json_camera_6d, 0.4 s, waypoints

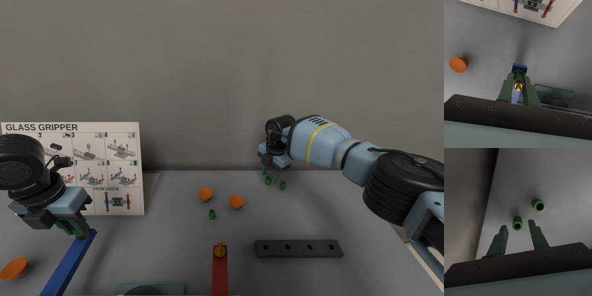R 177 104 677, -1 80 60, 57 50 -65, 41. L -335 186 418, 0 79 61, 100 0 1, 18. Base. Camera 538, 0 -79 -61
{"right": {"position": [0.177, 0.104, 0.677], "rotation": [0.825, -0.336, 0.454, 0.565, 0.502, -0.654], "gripper": 0.041}, "left": {"position": [-0.335, 0.186, 0.418], "rotation": [-0.003, -0.609, 0.793, 1.000, 0.002, 0.006], "gripper": 0.018}, "base": [0.000, 0.000, 0.000]}

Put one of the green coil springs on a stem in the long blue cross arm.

{"right": {"position": [0.177, 0.121, 0.691], "rotation": [0.824, -0.336, 0.456, 0.566, 0.501, -0.655], "gripper": 0.041}, "left": {"position": [-0.335, 0.186, 0.418], "rotation": [-0.003, -0.609, 0.793, 1.000, 0.002, 0.005], "gripper": 0.001}, "base": [0.000, 0.000, 0.000]}
